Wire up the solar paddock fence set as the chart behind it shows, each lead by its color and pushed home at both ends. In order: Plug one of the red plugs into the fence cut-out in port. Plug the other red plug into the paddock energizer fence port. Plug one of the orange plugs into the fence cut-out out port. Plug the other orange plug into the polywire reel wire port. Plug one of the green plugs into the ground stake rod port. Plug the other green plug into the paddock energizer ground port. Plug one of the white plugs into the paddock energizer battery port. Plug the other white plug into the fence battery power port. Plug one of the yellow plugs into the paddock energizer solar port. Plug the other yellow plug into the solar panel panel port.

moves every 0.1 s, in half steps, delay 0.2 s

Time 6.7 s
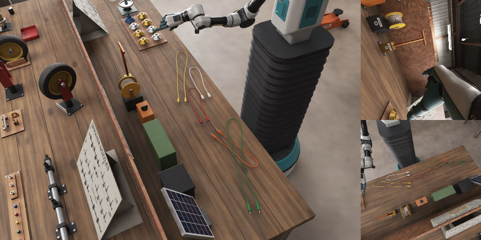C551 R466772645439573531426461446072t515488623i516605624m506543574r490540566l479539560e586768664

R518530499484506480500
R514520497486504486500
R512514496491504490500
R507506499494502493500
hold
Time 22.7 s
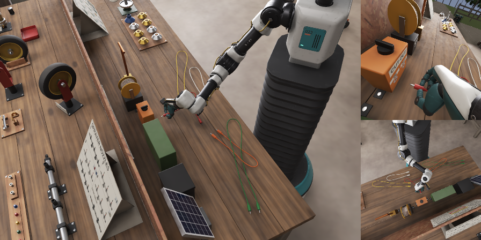C551 R466817522469593481468508594002t518534606i519557608m506544564r490543557l478542552e549764560

R463496485498496506500
R471496486
R482496490
R488496493
R489496495
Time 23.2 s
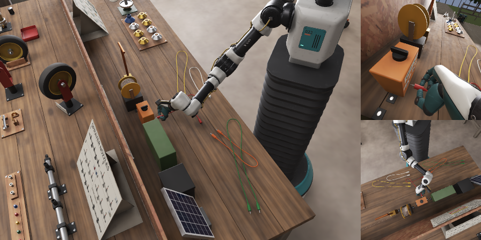C551 R458817519466592479465509593002t518534606i519557608m506544564r490543557l478542552e547762555

hold
R498496499
hold
Rt502505498i501494496
Rt502506498i501493496r500500499
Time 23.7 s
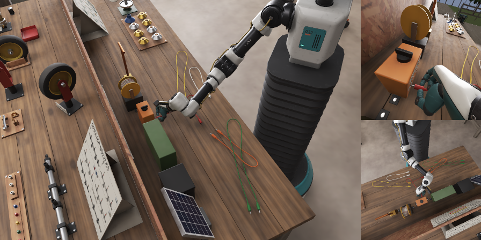C551 R456817518466592479465509593001t517534606i519557608m506544564r490543557l478542552e546762553

Rt502507497m500501499l501500499
Rt502508497i501492496
Rt503513493i503487492m500500501l501500500
Rt503520488i504482487m500500501
R500496500i504482487
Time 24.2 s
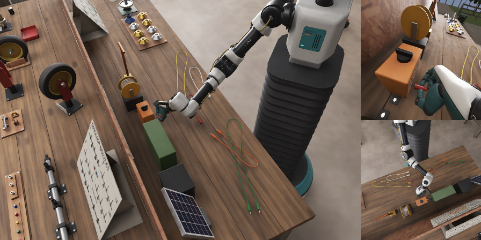C551 R456817518466592479465509593002t517534606i519556608m506545563r490543556l478542551e546762553

R496496498t504521488i504481487m500500499
R493494495
R490494492
R489494489
R488494488
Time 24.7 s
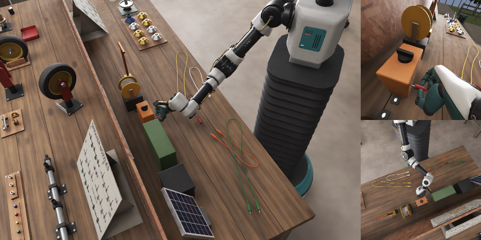C551 R455817517466592479465509593001t517535606i519556608m506545563r490543556l478542551e545761551

R486494488
R484494487
R484494487
R486494488
R489494489
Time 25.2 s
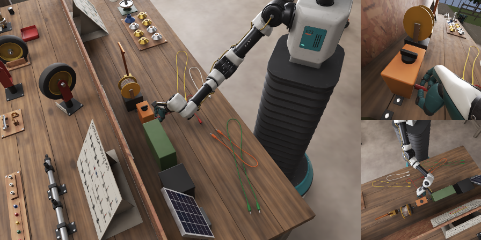C551 R454817516466592479465509593000t516535606i519556608m506545563r490543556l478542551e545760548

hold
hold
R494494493
R499494497
R504496502
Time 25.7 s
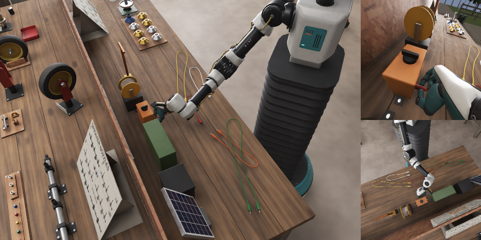C551 R454817516466592479465509593000t516535606i519556608m506545563r490543556l478542551e544760548

R507496503t503516491i503485490
Rt500506497i501494497
Rt499499500i500501500
Rt499496501i500503500
Rt499495501i499505500
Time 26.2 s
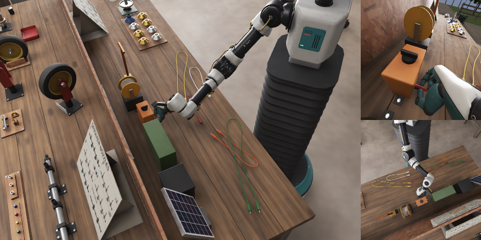C551 R454817517466592479465509593002t517534606i519557608m506545563r490543556l478542551e545761550

Rt500493500i499509499m500499505r500499502l500499501
Rt501497499i499507499m500498507r500498506l501498505
Ri500503499m500499509r500499504l500499504
Rm500500506l500499503
Rt500501500i500499500m500501504r500500502l500500502
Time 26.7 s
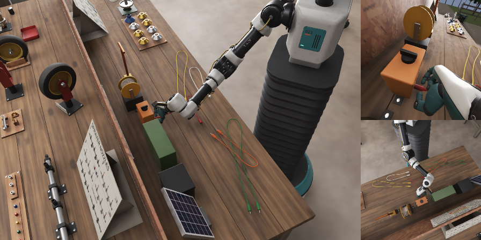C551 R454817517466592479465509593012t517528606i518566607m506543570r490541561l479540555e545761550

hold
Rr500500502
Rm500500501r500500502l500500502
Rr500500502
R504492502r500500502
R506482502l501500501
R513468505r500499501
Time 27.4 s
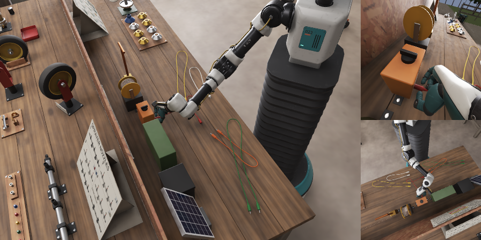C551 R454817517466592479465509593011t517529606i518565607m506544574r490541565l478540559e545761550

R522456509r500499501l501499501
R536452513502496501500
R548454516501486503500
R566468514502474501500
R578480515502460501500
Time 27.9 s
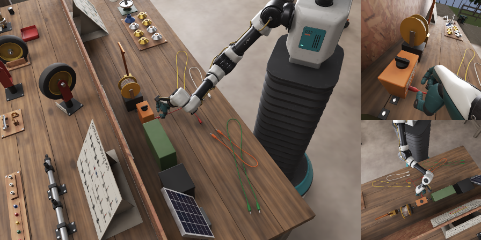C551 R461808519466591478462508592011t517529606i518565607m506544574r490540566l479539560e546762561

R590490514504450502500
R594498513503446503500
R593504511503444503500
R591510510503444503500
R588514506502444501500
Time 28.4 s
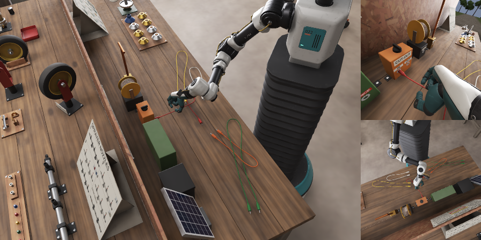C551 R482806522474591469429504570011t517529606i518565607m506544574r490540566l479539560e554759589

R588518506501446503500
R586520506501446503500
R586526508500446504500
R576532506501450503500
R561536504499460502500
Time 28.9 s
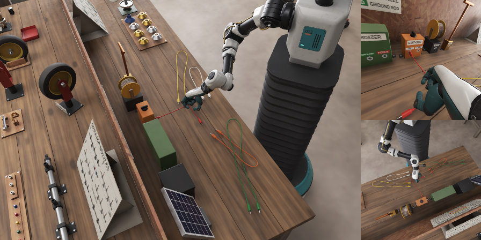C551 R504811524488592462405501531011t517529606i518565607m506544574r490540566l479539560e564752608

R537530500499476502500
R518516499500488500500
hold
hold
hold
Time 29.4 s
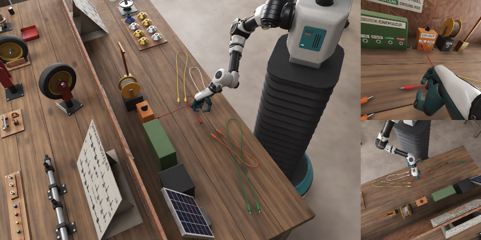C551 R513817525495592460401500511011t517529606i518565607m506544574r490540566l479539560e571751612

hold
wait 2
R500498496
R498500495
hold
hold
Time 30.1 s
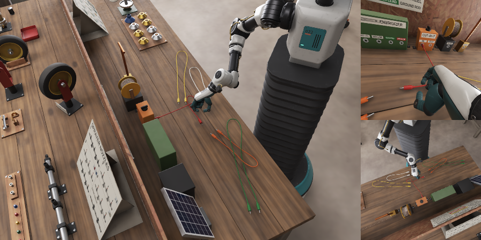C551 R512817525495592460401500511011t517529606i518565607m506544574r490540566l479539560e571752612

hold
R499502493500488500500
R495508487500474500500
R491512485500466500500
R490512487500466500500
R490510487500466500500
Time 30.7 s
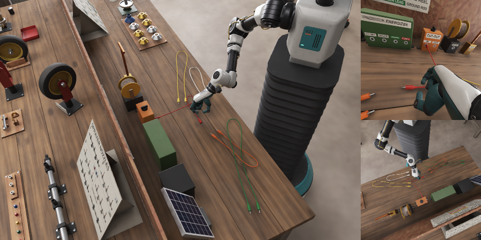C551 R511819523501591460400500497011t517529606i518565607m506544574r490540566l479539560e567749612

R491510485500466500500
R492510484500466500500
R494512484499468502500
R500518480499478502500
R505524478
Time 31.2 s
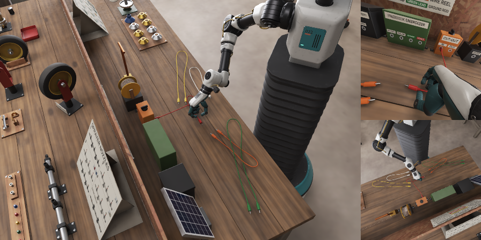C551 R509822520512591461405500469011t517529606i518565607m506544574r490540566l479539560e560746612

R507520477
R506514485
R504508491
R502502496
R501500498501500498500
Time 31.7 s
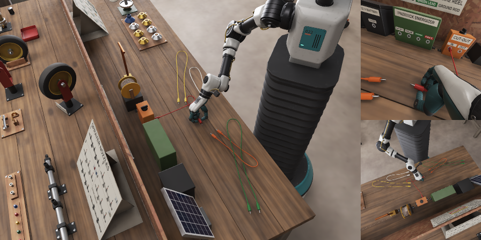C551 R510827516514591462406499465010t517529606i518565607m506544574r490540566l479539560e565753607

Rt500505501i500496501
hold
Ri500495500
Rt500502500i501495500
Ri501495500
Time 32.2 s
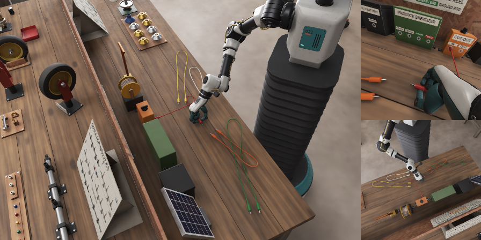C551 R510827516514591462406500465004t518533607i518561608m506544574r490540566l479539560e565753607

R500500500t499502500i500497500
Rt500499499i500498499
Rt500503497i500496497m500500498r500500498l500500498
Rt501506496i502493496m500500497r500500497l501500497
Rm500500497
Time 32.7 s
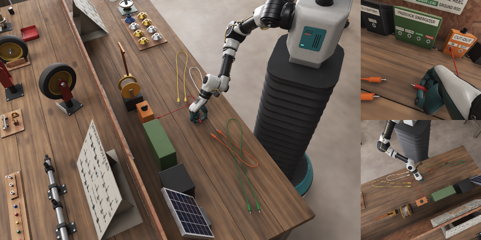C551 R510827516514591462406500465003t518533606i518558608m506544574r490540566l479539559e565753607

Rt501505498i501495498m500500497r500500497l501501497
Rt500503499i500497499m500500497r500500497
Rm500500497l500500498
Rm500500497r500500497l500500498
Rm500500497l500500498
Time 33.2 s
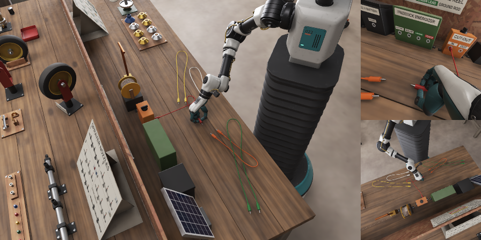C551 R510827516514591462406500465001t518534606i519557607m506544569r490540561l479540555e565753607

hold
R501486498m500501498r500501499l500501499
R501462498
R496446494500510500500
R490446487500524500500r500501499l500501499
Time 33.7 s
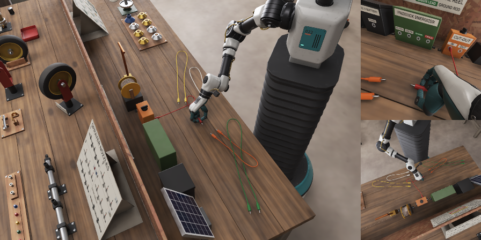C551 R510824517514591462406500465002t518534606i519557608m506545565r490541558l479540553e563750609

R482456482503540499500m500500499
R475464477503550499500r500501499
R473474476503554497500
R471478475503554497500t500504499i500495498r499501499
R471482475503554497500t501505498i501494497m500500499l500500499
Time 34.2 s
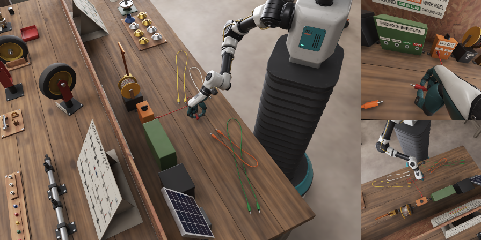C551 R505814513502592460400501497002t518534606i519557608m506545564r490542557l478541552e563754604

R471482475503554497500t501506498
R472484473502556496500t501507497i501493497r500501499
R472486473502556496500t501508496i501493496
R471488475502556496500
R470488474502556496500t501507497
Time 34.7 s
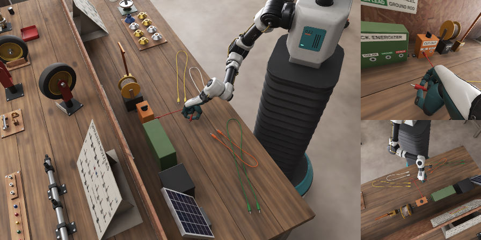C551 R497811507488592464410505542001t518534606i518557608m506545563r490543556l478541551e568768583

R470490474501554498500
R470490472501554498500t501505498i501495498m500500499
R470492472502554496500t501504498i501496498l500501500
R468492472500554496500t500502499i500497499
R468500474500552496500m500500501l501500501
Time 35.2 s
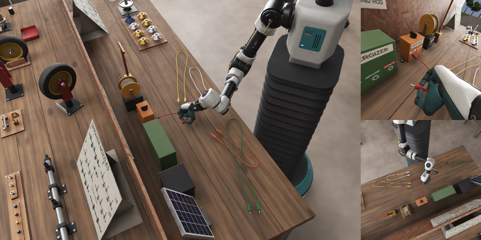C551 R489809502475593473439507579002t518534606i519557608m506545562r490543556l478542551e565772558

R465510475499548497500r500500501
R468524478501536498500i501497498m500500502
R470542483
R479542489t501504498i501496497
R491522496499500502500i501495497m500500499r500500499
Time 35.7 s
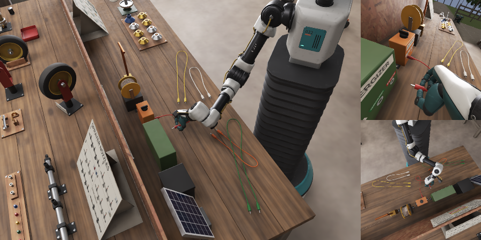C551 R480814496470594482469508595002t518534606i519557608m506545564r490543557l478542552e559767538

Rt501506497i501494497l500500499
R504496502t500505498i500495498
Rt500503499i500497499
hold
Rm500500501l500500501
